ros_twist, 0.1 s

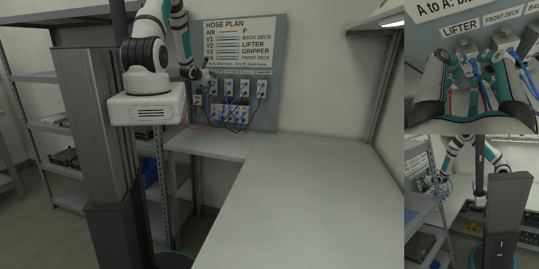R 294 662 334, 51 80 -31, 21 -47 -86, 43, tips 0 -30 147, 28 -9 146, 13 29 143, -10 26 140, -28 -9 147. Base. Camera 224 -713 530, 1 93 -37, 100 -2 -2

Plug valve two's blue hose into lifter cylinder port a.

twist: {linear: {x: -0.005, y: 0.007, z: 0.013}, angular: {x: 0.00, y: 0.00, z: 0.00}}
gripper: {position: 0.049}
thumb: {thumb_x: 0.000, thumb_y: 0.000, thumb_z: 0.000}
index: {index_x: 0.000, index_y: 0.000, index_z: 0.000}
middle: {middle_x: 0.004, middle_y: -0.041, middle_z: 0.013}
ring: {ring_x: -0.017, ring_y: 0.005, ring_z: 0.013}
little: {little_x: 0.000, little_y: 0.000, little_z: 0.000}
cmd_vel: {linear: {x: 0.000, y: 0.000}, angular: {z: 0.00}}
